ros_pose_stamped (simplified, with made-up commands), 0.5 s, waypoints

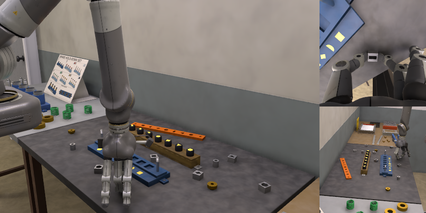R 321 -227 881, 0 0 -100, -72 -70 0, 22, tips 0 -24 175, 30 106 171, 0 21 178, -30 106 171. Camera -182 -915 1382, 67 69 -29, 71 -70 0
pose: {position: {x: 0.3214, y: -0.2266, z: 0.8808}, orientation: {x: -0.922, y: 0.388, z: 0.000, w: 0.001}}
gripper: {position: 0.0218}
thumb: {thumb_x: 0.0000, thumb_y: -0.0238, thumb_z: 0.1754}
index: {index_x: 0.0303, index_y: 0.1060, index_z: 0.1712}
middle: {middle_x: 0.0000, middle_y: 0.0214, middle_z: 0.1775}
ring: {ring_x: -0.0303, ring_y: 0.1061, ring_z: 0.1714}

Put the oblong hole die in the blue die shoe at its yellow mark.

pose: {position: {x: 0.3739, y: -0.1552, z: 0.9062}, orientation: {x: -0.852, y: 0.523, z: 0.004, w: -0.002}}
gripper: {position: 0.0073}
thumb: {thumb_x: 0.0000, thumb_y: -0.0117, thumb_z: 0.1707}
index: {index_x: 0.0303, index_y: 0.0998, index_z: 0.1743}
middle: {middle_x: 0.0000, middle_y: 0.0028, middle_z: 0.1698}
ring: {ring_x: -0.0303, ring_y: 0.0970, ring_z: 0.1755}
